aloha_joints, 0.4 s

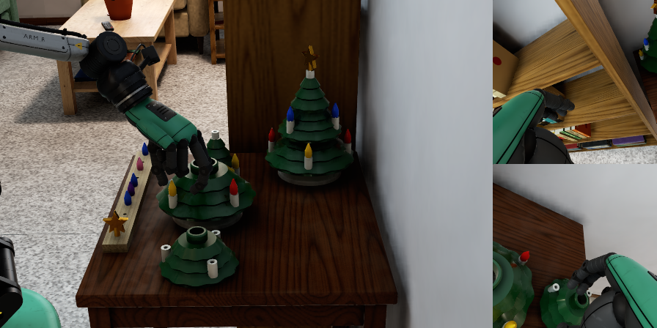R joints 58 105 -68 113 55 -53 73, 419 -551 121, 1 0 -100, 71 -71 0, 44, tips 15 18 124, 24 76 125, 6 76 125, -10 40 65, -21 40 59. L joints 109 11 -79 96 65 -98 80, 490 -84 323, 0 0 -100, -100 0 0, 96, tips 15 12 123, 21 -106 124, 4 -106 125, -13 -107 122, -28 -104 102. Torso joints 223. Camera 170 -1526 605, 31 85 -42, 93 -36 -3
[1.908, 0.193, -1.377, 1.668, 1.131, -1.704, 1.402, 1.00, 0.015, 0.012, 0.123, 0.021, -0.106, 0.124, 0.004, -0.106, 0.125, -0.013, -0.107, 0.122, -0.028, -0.104, 0.102, 1.009, 1.830, -1.179, 1.971, 0.952, -0.928, 1.282, 0.45, 0.015, 0.018, 0.124, 0.024, 0.076, 0.125, 0.006, 0.076, 0.125, -0.010, 0.040, 0.065, -0.021, 0.040, 0.059, 0.223]

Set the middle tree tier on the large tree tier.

[1.908, 0.193, -1.377, 1.668, 1.131, -1.703, 1.402, 1.00, 0.015, 0.012, 0.123, 0.021, -0.106, 0.124, 0.004, -0.106, 0.125, -0.013, -0.107, 0.122, -0.028, -0.104, 0.102, 0.965, 1.853, -1.222, 1.744, 1.225, -0.607, 0.776, 0.46, 0.015, 0.017, 0.124, 0.024, 0.076, 0.125, 0.006, 0.076, 0.125, -0.010, 0.040, 0.066, -0.021, 0.039, 0.059, 0.223]
